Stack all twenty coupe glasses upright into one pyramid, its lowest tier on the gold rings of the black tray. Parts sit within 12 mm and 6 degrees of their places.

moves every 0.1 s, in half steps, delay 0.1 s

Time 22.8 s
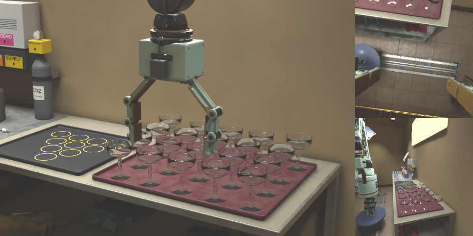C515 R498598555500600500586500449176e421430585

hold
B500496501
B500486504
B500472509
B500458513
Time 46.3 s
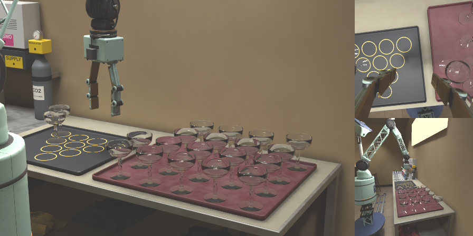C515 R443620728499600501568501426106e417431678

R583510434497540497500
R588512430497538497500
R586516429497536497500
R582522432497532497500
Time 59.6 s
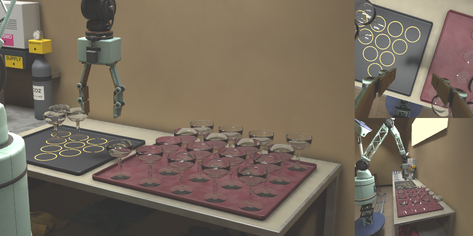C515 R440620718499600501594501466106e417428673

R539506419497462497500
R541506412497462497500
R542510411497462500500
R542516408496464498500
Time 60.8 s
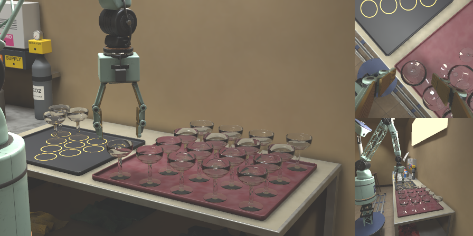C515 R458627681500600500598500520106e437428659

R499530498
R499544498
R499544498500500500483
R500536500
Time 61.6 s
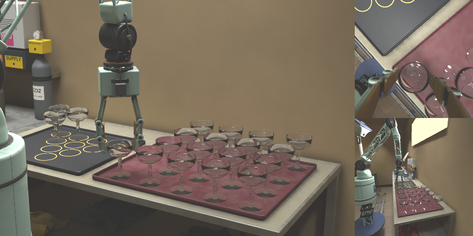C515 R458638681500600500598500520089e445437667

R500500500502500499490
hold
hold
R500500500
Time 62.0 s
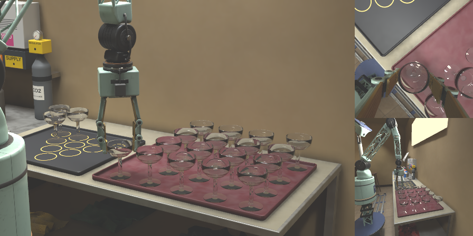C515 R457638681500600500598500520082e445437667

R500496500500500500494
R500474500
R497452503
R489438518
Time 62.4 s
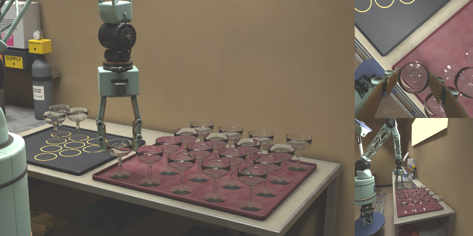C515 R458636681500600500598500520082e443435666

R476444539500498500500
R459456566498496501500
R447468585498496501500
R440480599501494502500
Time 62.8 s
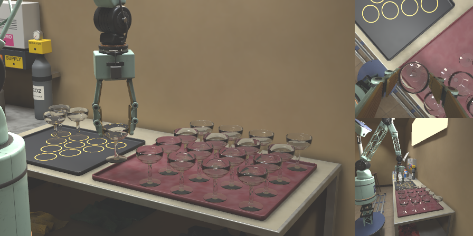C515 R453625688501600500598499521082e431427662

R437486602503494503500
R435492603504494502500
R435496603504494505500
R436500600504492505500
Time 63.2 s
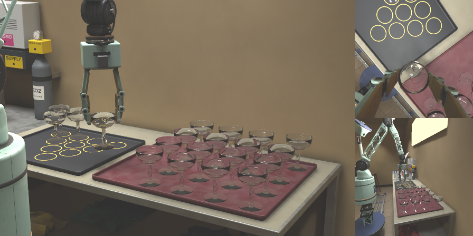C515 R440621708502600498597499524082e418427671

R437504602504492505500
R435508603505494503500
R435508603504494502500
R436512600504494502500
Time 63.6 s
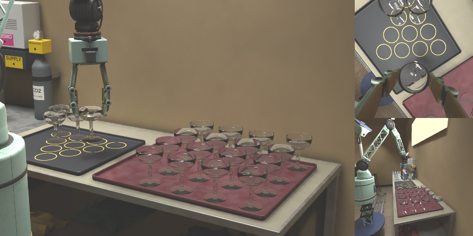C515 R427622729501600498596500529082e408431682

R437516602505494503500
R440522599505494503500
R443528591
R458532568503496503500
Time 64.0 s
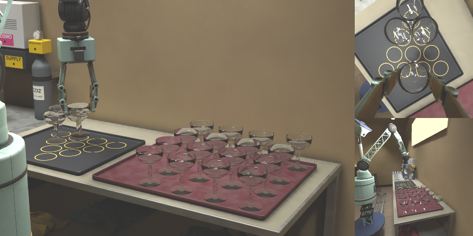C515 R414625749501600498594499533082e399438693

R474532543
R489520520
hold
hold
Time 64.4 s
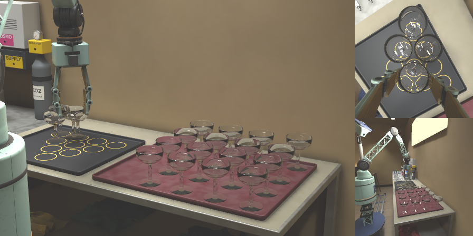C515 R408630759501600498594500535082e396444702

R502502499
hold
hold
R500514500
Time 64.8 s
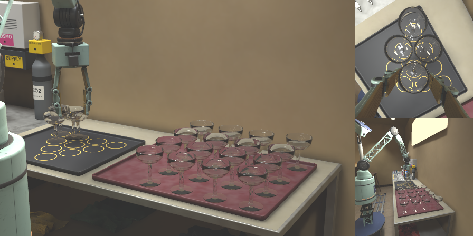C515 R408630759500600500594500535082e396444701

R500528500
R498534501
R498528501
R500518500
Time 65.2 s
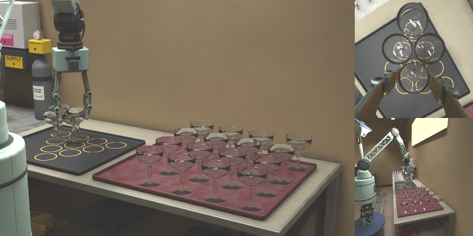C515 R408635759500600499594500535082e397447705

R500514500502500499524
hold
hold
hold
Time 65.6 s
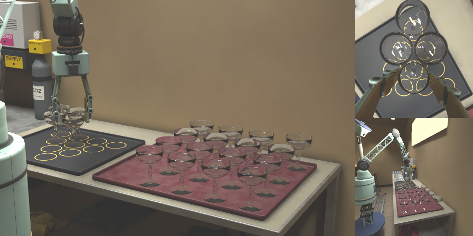C515 R408638759500600500594500535095e397449706

hold
hold
R502476499
R503452497
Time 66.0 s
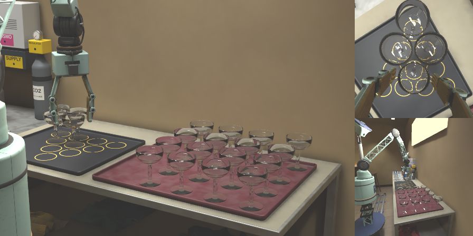C515 R408638759500600500594500535106e397449706

R515440487500502500500
R532448475
R556458457498504501500
R574464442498506501500
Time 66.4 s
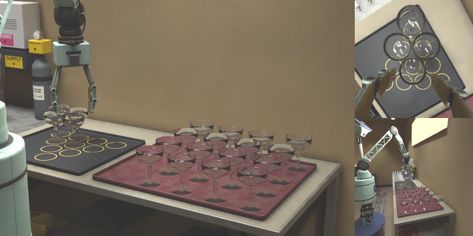C515 R411628757501600500594499534106e397441698

R585476433498508501500
R586482429498508501500
R589486429499508498500
R589490429497508497500
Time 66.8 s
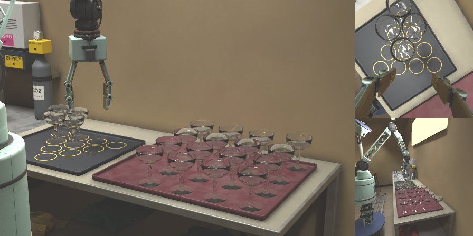C515 R427622744499600501596501530106e408435688

R589492429497508497500
R589496429497508497500
R589496429497508497500
R589498429496508498500
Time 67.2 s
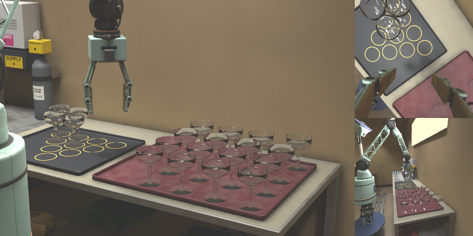C515 R446620730499600502597501524106e420432678

R591502427496510498500
R591504427497510497500
R589506429497508497500
R589506429496508495500
